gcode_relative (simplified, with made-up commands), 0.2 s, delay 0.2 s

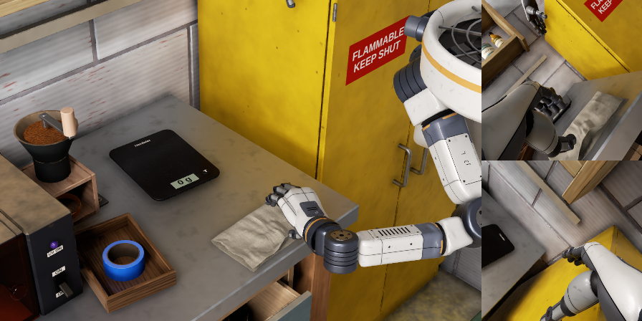R 462 79 357, 0 0 -100, 100 0 0, 96, tips 15 -12 123, 21 106 124, 4 106 125, -13 107 122, -28 104 102. L 212 378 74, 58 -26 -77, -58 53 -62, 46, tips 15 -16 124, 21 -77 125, 4 -77 125, -13 -78 121, -28 -80 110. Camera -358 1417 1081, 44 -67 -59, -83 -56 1

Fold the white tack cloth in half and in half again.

T2 G91 G1 X5.2 Y1.8 Z1.6 A3.7 B3.0 C-6.1 S46.1
